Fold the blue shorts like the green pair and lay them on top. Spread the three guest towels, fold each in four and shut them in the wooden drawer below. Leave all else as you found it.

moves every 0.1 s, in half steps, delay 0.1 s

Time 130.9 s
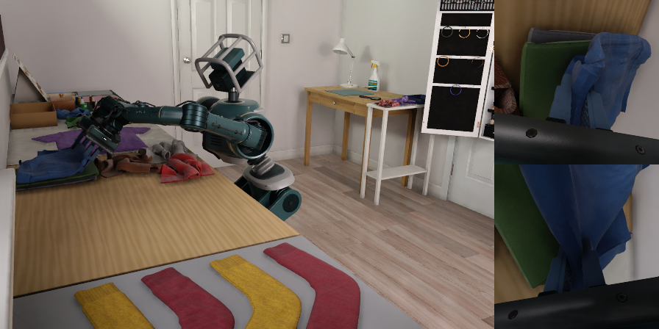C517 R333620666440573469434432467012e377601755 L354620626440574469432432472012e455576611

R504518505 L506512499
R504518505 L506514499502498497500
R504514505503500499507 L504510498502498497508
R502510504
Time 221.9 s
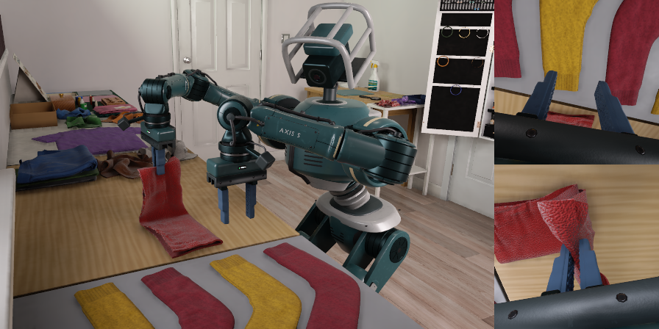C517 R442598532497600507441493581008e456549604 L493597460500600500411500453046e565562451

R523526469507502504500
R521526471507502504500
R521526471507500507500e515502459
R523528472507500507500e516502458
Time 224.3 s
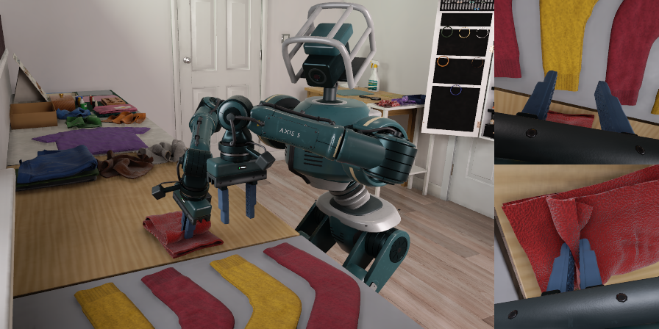C517 R462629506482595526446469578015e473564566 L493597460500600500411500453046e565562451

R501496498
R501496498500500500504
R502496497500500500513
R502496497
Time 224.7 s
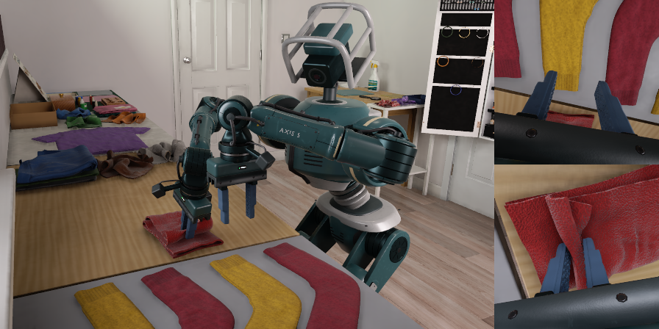C517 R462628506482595525446469578022e473564566 L493597460500600500411500453046e565562451

R502496497500500500507
R503498495
R504498493
R507498490495500497500
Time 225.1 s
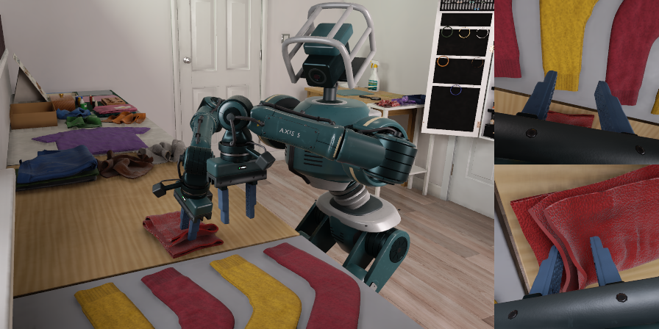C517 R463628504482595525446469579033e474564566 L493597460500600500411500453046e565562451

R510498485490500493500
R514500478488500492500
R519500472487500491500
R520500470487500491500
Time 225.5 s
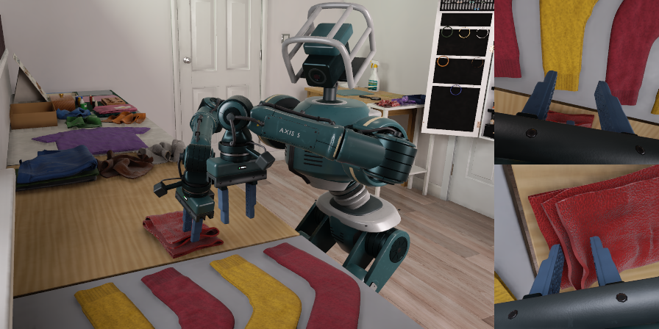C517 R466627501487597518445478580033e474565566 L493597460500600500411500453046e565562451

R519500472488500492500
R517498478489500491500
R512496482488500490500
R508486488487500491500
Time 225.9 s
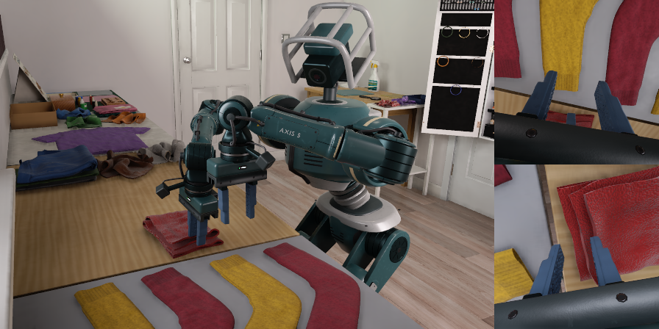C517 R470627495494599509444489582033e474566565 L493597460500600500411500453046e565562451

R506476492487500491500e485484519
R503466495487500491500e486476522
R502462497488500492500
R499458502493500496500
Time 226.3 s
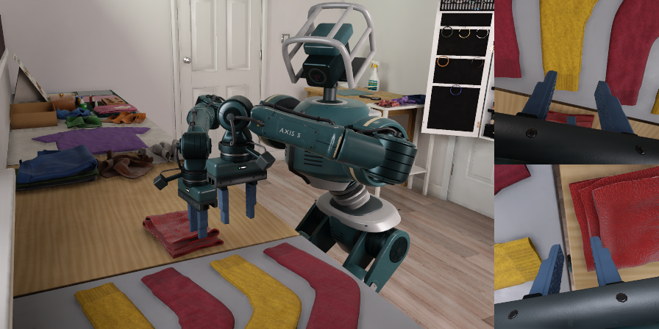C517 R471621493500600499443501582033e471563568 L493597460500600500411500453046e565562451

R494458508
R486458517502500501500
R482456524503500502500
R479454532
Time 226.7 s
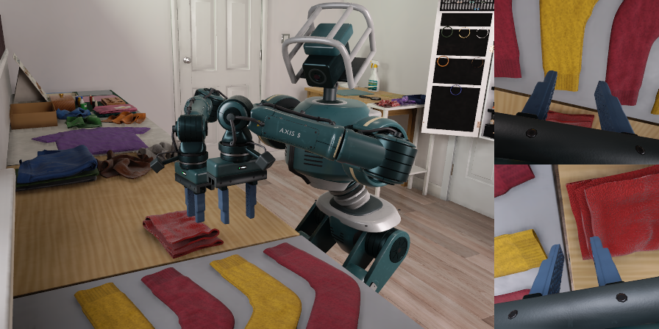C517 R469612496501600498443502582033e469559572 L493597460500600500411500453046e565562451

R479456532502500501500
R484472521
hold
hold
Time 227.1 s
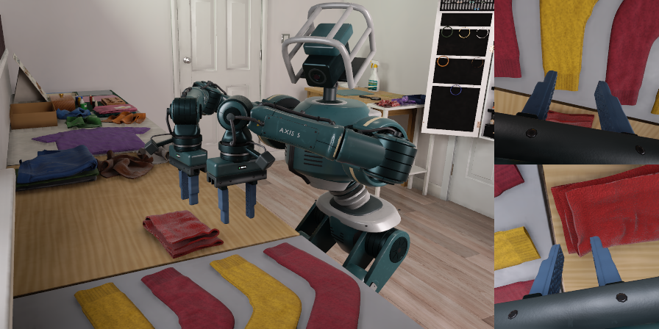C517 R465604501501600499443501582033e467554577 L493597460500600500411500454046e565562451

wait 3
B500499500
B498495499
B496488497
B494482496
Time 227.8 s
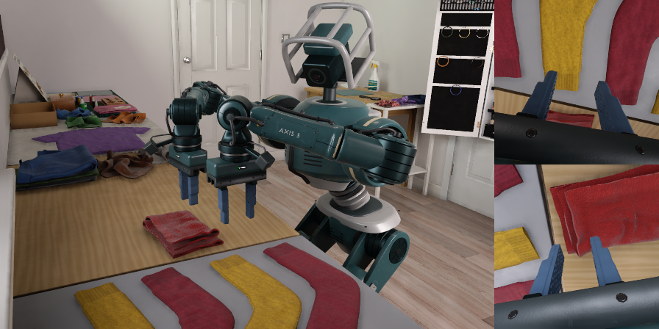C517 R465605502501600499443501582033e467555578 L493597461500600500411500454046e565562452

B492477495
B490473494
B489470492
B488467492
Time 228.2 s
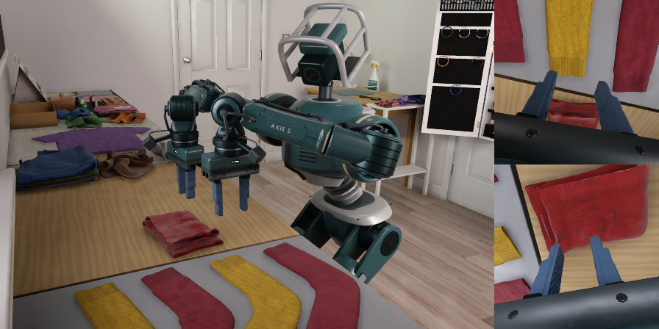C517 R462604513501600499445501583033e465555589 L489597472500600500411500455046e561562462

B487465492
B487465492
B488466492
B489469492
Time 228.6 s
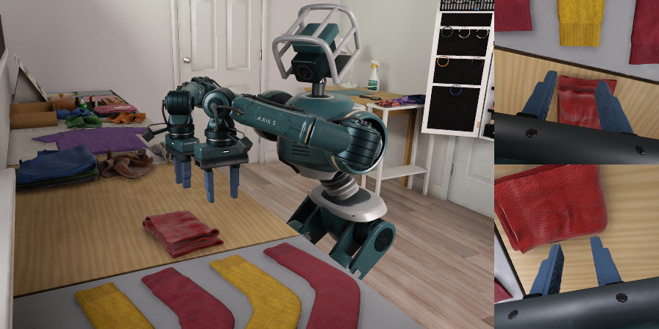C517 R457604532501600499447501585033e462555608 L483597490500600500410500457046e555562478

B490471493
B491474494
B492479495
B494484496
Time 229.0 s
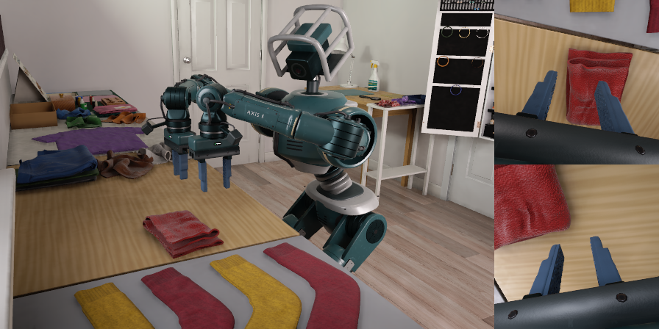C517 R453604548501600499449501586033e460555623 L478597506500600500409500459046e550562492

B496490498
hold
B500498500
B501496500
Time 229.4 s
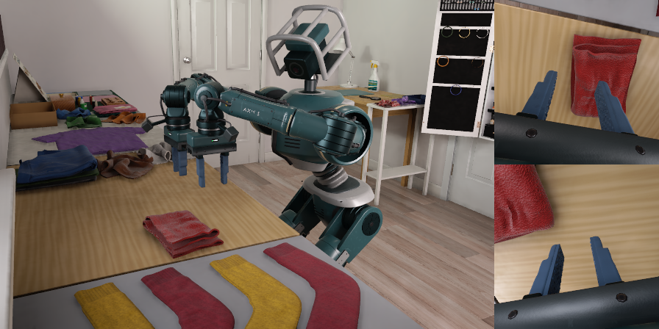C517 R452604554501600499449501586033e459555629 L477597511500600500408500460046e548562497

B500493500
B500489500
B500486500
B500482500
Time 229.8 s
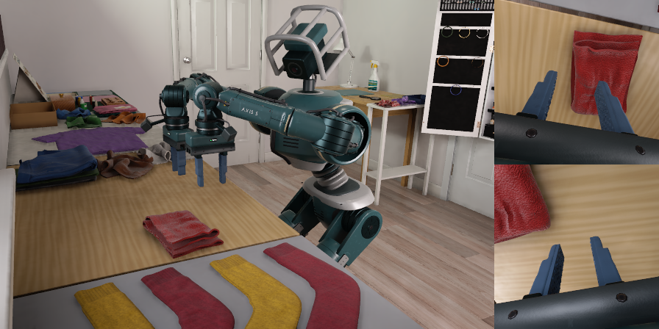C517 R451604556500600499449501586033e458555632 L475597514500600500408500460046e547562500

B500480500
B500477500
B500475500
B500473500
